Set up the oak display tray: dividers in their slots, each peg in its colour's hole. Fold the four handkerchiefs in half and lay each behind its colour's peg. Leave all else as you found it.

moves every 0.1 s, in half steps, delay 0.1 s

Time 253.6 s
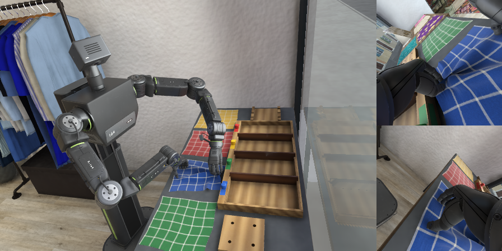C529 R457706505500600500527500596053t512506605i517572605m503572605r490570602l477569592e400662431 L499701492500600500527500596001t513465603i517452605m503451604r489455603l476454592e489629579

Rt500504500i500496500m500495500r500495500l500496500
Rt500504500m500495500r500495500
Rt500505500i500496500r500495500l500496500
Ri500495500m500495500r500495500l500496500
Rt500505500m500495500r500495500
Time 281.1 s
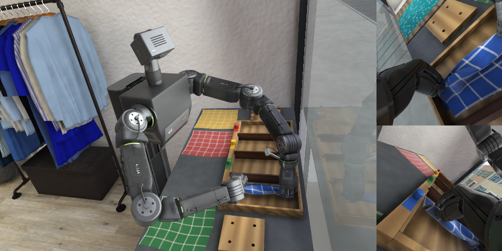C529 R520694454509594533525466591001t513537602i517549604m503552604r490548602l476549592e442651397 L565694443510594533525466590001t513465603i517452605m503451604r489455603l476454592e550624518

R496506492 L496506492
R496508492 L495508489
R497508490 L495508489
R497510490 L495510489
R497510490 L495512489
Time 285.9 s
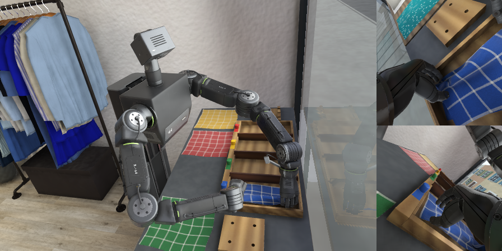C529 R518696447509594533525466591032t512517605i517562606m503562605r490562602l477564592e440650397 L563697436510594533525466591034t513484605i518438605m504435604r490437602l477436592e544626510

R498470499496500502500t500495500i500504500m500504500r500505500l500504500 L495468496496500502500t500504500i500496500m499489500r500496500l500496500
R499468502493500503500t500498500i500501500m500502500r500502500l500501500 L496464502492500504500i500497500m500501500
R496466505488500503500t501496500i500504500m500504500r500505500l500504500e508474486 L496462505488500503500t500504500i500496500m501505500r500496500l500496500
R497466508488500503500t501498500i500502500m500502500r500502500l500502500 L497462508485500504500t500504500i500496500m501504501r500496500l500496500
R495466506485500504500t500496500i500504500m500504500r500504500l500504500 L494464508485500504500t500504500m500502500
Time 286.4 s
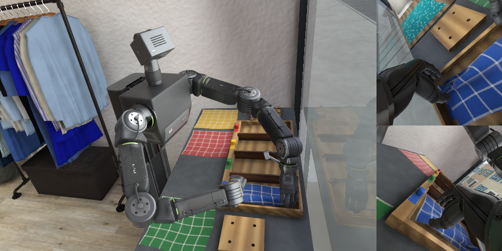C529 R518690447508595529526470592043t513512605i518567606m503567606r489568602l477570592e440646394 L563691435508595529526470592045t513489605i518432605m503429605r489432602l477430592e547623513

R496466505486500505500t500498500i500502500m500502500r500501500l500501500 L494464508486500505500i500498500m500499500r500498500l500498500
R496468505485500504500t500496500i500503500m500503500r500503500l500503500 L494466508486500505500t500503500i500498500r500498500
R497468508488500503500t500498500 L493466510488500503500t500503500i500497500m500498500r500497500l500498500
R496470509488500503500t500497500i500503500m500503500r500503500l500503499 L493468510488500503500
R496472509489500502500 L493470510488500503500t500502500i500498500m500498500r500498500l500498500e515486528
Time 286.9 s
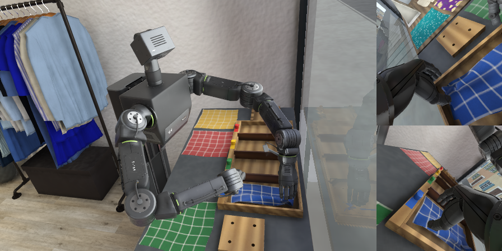C529 R517684447506598520526479594050t513508605i518571606m503571605r489571602l476574592e442642392 L562684436506598520526479594053t512493605i518428605m503428605r489427602l476426592e551621521

R496476509490500503500t500497500i500502500m500502500r500502500 L493474510490500503500
R495480506490500503500t500498500 L493478510492500504500
hold
hold
R500496503
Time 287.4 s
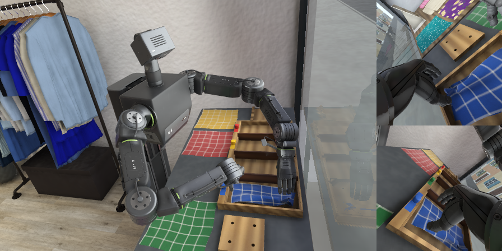C529 R517680448504599514527486595055t513505605i518573606m503573605r489574602l476575591e443640391 L561680437504599514527486595055t512495605i518427606m503427605r489426602l477426592e553619525

hold
hold
hold
L503500502496500499500t500502500i500498500m500498500r500498500l500497499
L508500503491500499500t500504500i500496500m500496500r500496500l500496498
L510502503487500498500m500497500r500497500
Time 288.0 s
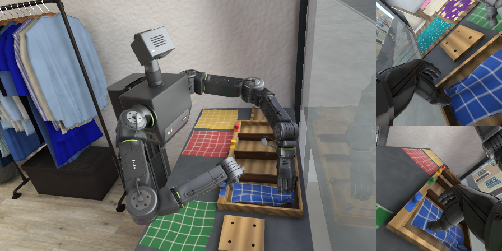C529 R517680448504599513527486595055t513505605i518573606m503573605r489574602l476575591e443640392 L561680437504599513527487595057t512496605i518426606m503426605r489425602l477425592e553619525

L513504502484500498500t500503500i500497500m500497500r500497500l500496498
L516506502483502500500t500503500i500497500m500497500r500497500
L516508502481502499500t500504500i500497500m500496500r500496500l499494498
L518510503480502498500t500504500i500497500l499494498
L518512503477502498500t500503500i500497500m500497500r500497500l499494498
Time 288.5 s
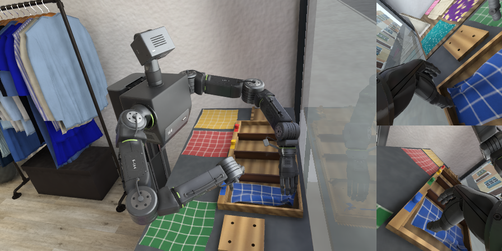C529 R517680448504599513527486595055t513505605i518573606m503573605r489574602l476575591e443640392 L564681437504600502527497596069t512501605i518420606m503420605r489419602l477421590e554623529

L518514503477502498500t500504500i500496500m500496500r500496500l500496498
L518514503477500498500i500497500m500496500l500497498
L516516504475500497500t500504499i500496499m500495500r500496500l500496498
L515516506474500498500r500497500l500497499
L514518508474502498500t501504499i500496499m500496500r500495500l500497499
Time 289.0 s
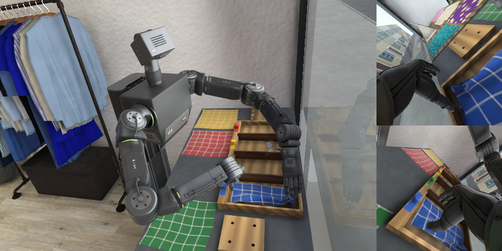C529 R517680448504599513527486595055t513505605i518573606m503573605r489574602l476575591e443640391 L568684436506599486528512595080t512507604i518414605m503414605r489414602l476414587e554629535

L513518507476502500500m500497500
L513520507480502498500
L513522507484500498500t500501500
L510522507487500498500
L509522509488500499500
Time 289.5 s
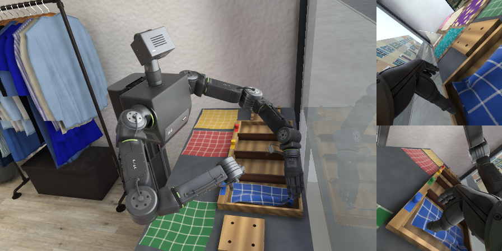C529 R517680448504599513527486595055t513505605i518573606m503573605r489574602l476575591e443640392 L571688437506596472530525592081t513511603i518411604m503411605r489410602l477414587e552637539

L507522507491502499500
L507520507491502499500
L505520506493502500500
L504520508493500500500
L504518508493500500500
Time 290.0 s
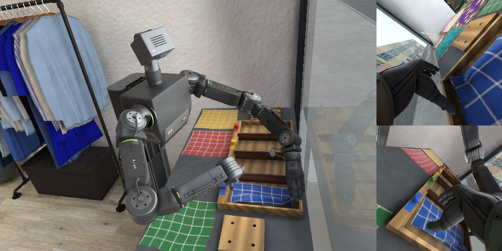C529 R517680448504599513527486595055t513505605i518573606m503573605r489574602l476575591e443640392 L572692438506594466531531590081t513511603i518411604m503410605r489410602l477414587e550642540

L503516507
L501512506
hold
L499506502
L499506502
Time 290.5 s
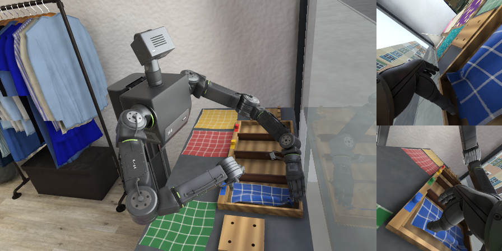C529 R517680448504599513527486595055t513505605i518573606m503573605r489574602l476575591e443640392 L573695438507593463531533589081t513511603i518411604m503410605r489410602l477414587e549645540

L499508502
L499508502
L499508502
L499508502
L500508503
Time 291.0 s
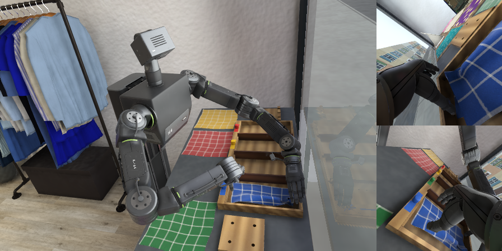C529 R517680448504599513527486595055t513505605i518573606m503573605r489574602l476575591e443640392 L573697438507593463531533589081t513511603i518411604m503410605r489410602l477414587e548646539

L499508502
L499506502
L499504502
L499502502
hold
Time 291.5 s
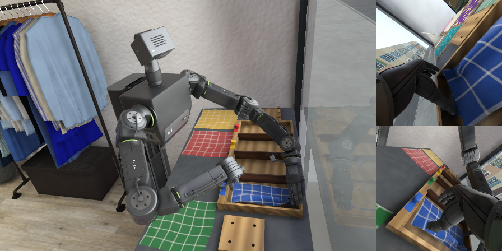C529 R517680448504599513527486595055t513505605i518573606m503573605r489574602l476575591e443640392 L573699438507593463531533589081t513511603i518411604m503410605r489410602l477414587e548647539

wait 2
L499500502
hold
L499502502
L496502502
L496504502
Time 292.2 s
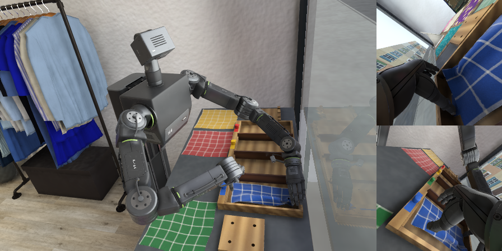C529 R517680448504599513527486595055t513505605i518573606m503573605r489574602l476575591e443640392 L573699438507593463531533589081t513511603i518411604m503410605r489410602l477414587e547647538

L496504502
L499504502
L499502502
hold
hold
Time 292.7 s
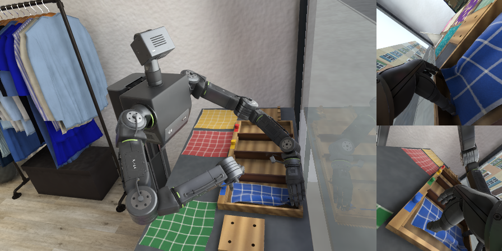C529 R517680448504599513527486595055t513505605i518573606m503573605r489574602l476575591e443640392 L573700438507593463531533589081t513511603i518411604m503410605r489410602l477414587e547647538

L499502504
hold
L500502507
L500502510
L500502510501500498500
L501502513e504494505
L501502513
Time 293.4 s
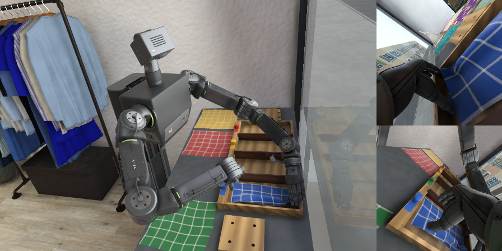C529 R517680448504599513527486595055t513505605i518573606m503573605r489574602l476575591e443640392 L573700440507593464531532589081t512509604i518411604m503410605r489410602l477414587e548647539

L501500513
L501502513500500500500t502502499
L502502514501500498500t502503499
L501502516
L499500514501500498500
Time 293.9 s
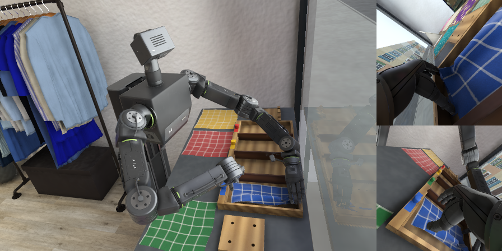C529 R517680448504599513527486595055t513505605i518573606m503573605r489574602l476575591e443640392 L574700442508593465531531590081t512510603i518411604m503410605r489410602l477414587e548646541

L499502514
L502502514
L502502514501498498500
L501502513t502502499
L501502513
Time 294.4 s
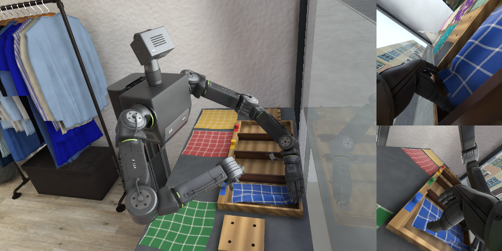C529 R517680448504599513527486595055t513505605i518573606m503573605r489574602l476575591e443640392 L574701444509594466531530590081t513511603i518411604m503410605r489410602l477414587e549646543

L501502513501500498500t502501499
L501502513t501501499
L499500512t501502499
L500500510t501503498
L499500509500500500500
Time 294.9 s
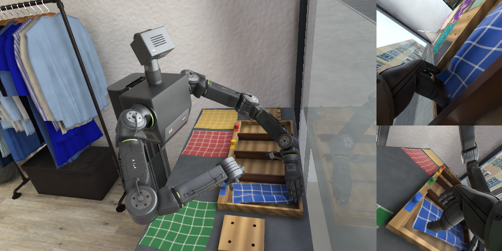C529 R517680448504599513527486595055t513505605i518573606m503573605r489574602l476575591e443640392 L575701446510594467531529590081t513513602i518411604m503410605r489410602l477414587e549645545

hold
Lt500501500
hold
hold
L499496502
L498490499500500500500t499496502i500502501m500502500r500502500l499500500
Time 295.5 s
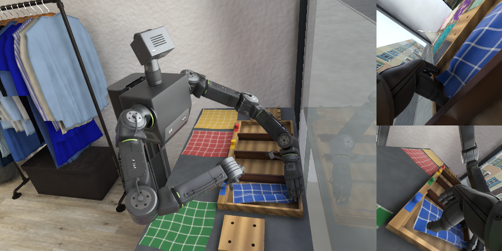C529 R517680448504599513527486595055t513505605i518573606m503573605r489574602l476575591e443640392 L575701446510594467531529591081t513514601i518411604m503410605r489410602l477414587e549645546

L498484499t499491504m500501500r500506500l500503501
L497478498t499494503m500502500r500502500l500501501
L497480498502500501500t500496501i500501500m500501500r500504500l500501501
L497482498t500493502i499503501m500502500r500503500
L498484499504500501500t500498500i500503500m500504500
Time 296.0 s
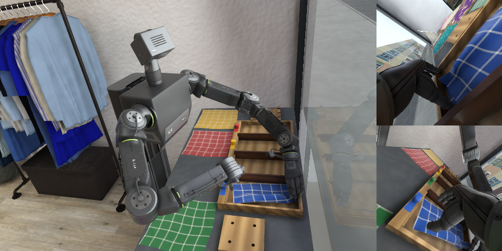C529 R517680448504599513527486595055t513505605i518573606m503573605r489574602l476575591e443640392 L575698446509594467531528591078t513505605i518416606m503413605r489416603l476417588e550643546

L497484498504498501500t500497501i500499500m500501500r500502500l500501501
L496482499506498502500t500492501i500502500m500502500r500502500
L496482499506498502500t500498499i500503499m500504500r500504500l500502501
L496482499508500503500i500506500m500505500r500504500l500504502
L496482499508500503500t500500499i500506499m500507500r500504500l500505502
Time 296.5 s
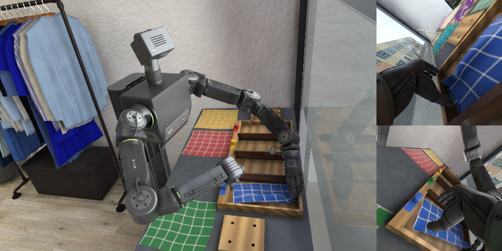C529 R517680448504599513527486595055t513505605i518573606m503573605r489574602l476575591e443640392 L574695445509595471530525592067t513499605i518421606m503418605r489421602l476420590e552640545

L494482498508500503500t500497499i500507499r500504500
L493482500508498503500t500493500i500504499m500507500r500506500l500504501
L493484500509498501500t500495500i500503500l500506501
L494486498509498501500t500495500i500505500m500507500r500506500l500506500e508478486
L491490499510500503500t500496500r500505500l500504500e507478483
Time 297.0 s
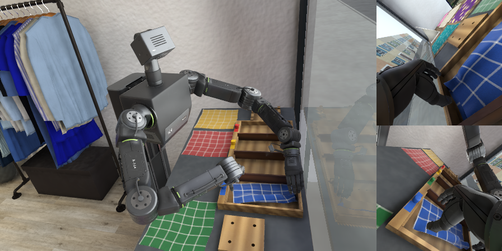C529 R517680448504599513527486595055t513505605i518573606m503573605r489574602l476575591e443640392 L573692445507597477529520594052t513493605i517429605m503428605r489428602l477429592e553637544

L492492497510500503500t500493500i500505500m500507500r500505500l500504500
L491494499513500502500t500495500i500505500r500505500l500505500
L491494499513498502500t500494500i500505500m500505500r500505500
L488494499516498502500i500505500m500505500r500505500l500504500
L488494499516498502500t500494500i500505500m500505500r500505500l500505500
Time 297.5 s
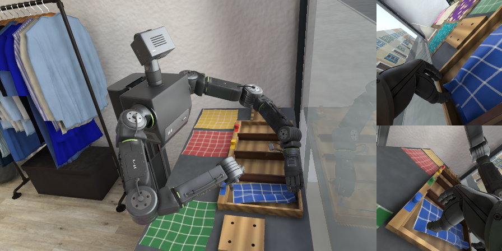C529 R517680448504599513527486595055t513505605i518573606m503573605r489574602l476575591e443640392 L572691445505599487528511595035t513485605i517438605m503437605r489437603l477436592e554633541

L488496499516500502500t500496500i500505500m500505500r500506500l500505500
L490496497513500502500t500496500i500505500m500505500r500506500l500505500
L488496499513500502500t500496500i500505500m500505500r500506500l500505500
L488496499513498502500t500496500i500505500m500505500r500506500l500505500
L487496501513500502500t500495500i500505500m500505500r500505500l500505500
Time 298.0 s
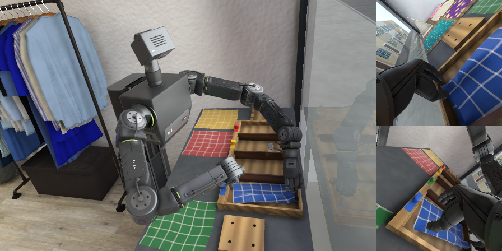C529 R517680448504599513527486595055t513505605i518573606m503573605r489574602l476575591e443640392 L570691444504600496527503596022t513479605i517445605m503444605r489445603l476444592e555630537

L487496498512500501500t500495500i500505500m500505500r500505500l501505500
L487498501512500501500t500495500i500504500m500505500
L487498501512500501500t500495500i500505500m500505500r500504500l500504500
L487498501510498500500t500495500m500504500
L488496499509498501500t500495500i500505500m500505500r500505500l500504500
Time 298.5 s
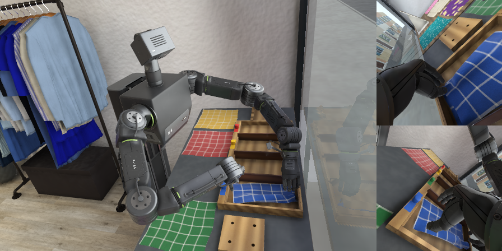C529 R517680448504599513527486595055t513505605i518573606m503573605r489574602l476575591e443640392 L567690444503600504527495596007t513472605i517452606m503452606r489452603l477450592e554628534

L490498500509500501500t500495500i500506500m500506500r500506500l500506500
L492498501t500495500
L493498503504500501500t500495500r500503499
Lt500495499i500504499m500502499
Lt501490496i500507497m500503498
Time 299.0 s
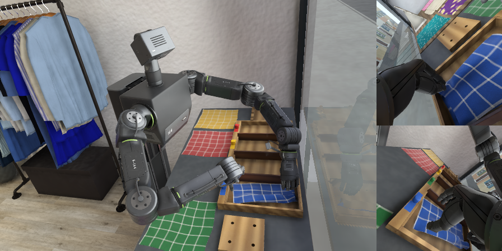C529 R517680448504599513527486595055t513505605i518573606m503573605r489574602l476575591e443640392 L566690444502600508527492596000t513466605i518457606m503458605r489458602l476456592e554627532

Lt500492497i500505498m500502499
Lt500496499i499503499m500501500
hold
L499500502t501496499
L499502502t501497499
L497504500i500503499
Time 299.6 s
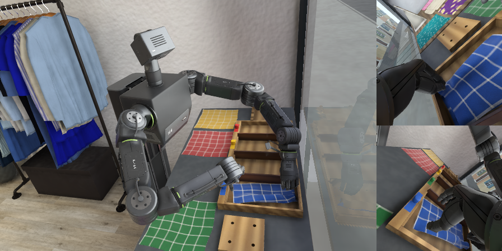C529 R517680448504599513527486595055t513505605i518573606m503573605r489574602l476575591e443640392 L566690444502600508527492596000t512465605i517457606m503459605r489458602l476456592e554627532

L496506502
L496506502
L498508503
L498508503
L498508503
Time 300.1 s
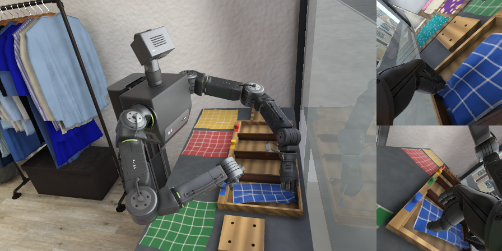C529 R517680448504599513527486595055t513505605i518573606m503573605r489574602l476575591e443640392 L566692444502600508527492596000t512465605i518457606m503459605r489458602l476456592e554628532

L496508502
L496508502
L496508502
L497510500
L497510500
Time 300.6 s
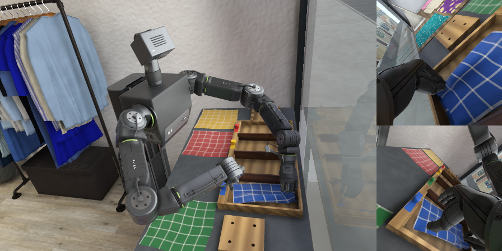C529 R517680448504599513527486595055t513505605i518573606m503573605r489574602l476575591e443640392 L565694444502600508527492596000t512465605i518457606m503459605r489458602l476456592e553629531

L497510500
L498510503
L498510503
L496510502
L496510502
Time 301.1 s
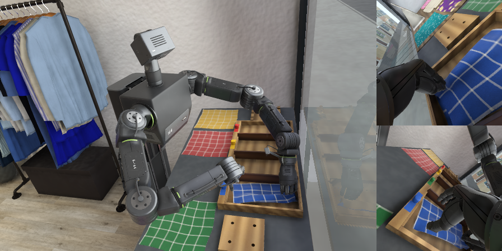C529 R517680448504599513527486595055t513505605i518573606m503573605r489574602l476575591e443640392 L565697444502600508527492596000t512465605i518457606m503459605r489458602l476456592e553630531

L497510500
L497510500
L497510498
L495510496t501495498i500505498m500502499r500504500l500502500
L494510495t501489496i499508497m500503499l500504500
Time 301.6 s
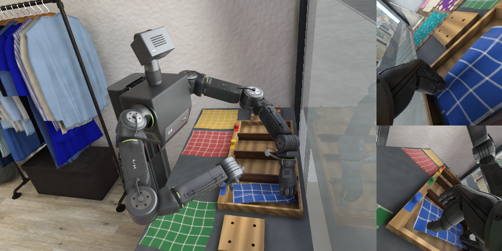C529 R517680448504599513527486595055t513505605i518573606m503573605r489574602l476575591e443640392 L565699444502600508527492596000t512465605i518458606m503459605r489459602l476457592e552632530

L495510494t502483493i499511495m501505498
L495508494t502482492i498512495m501505498
L495508494
L495508494
L495508494
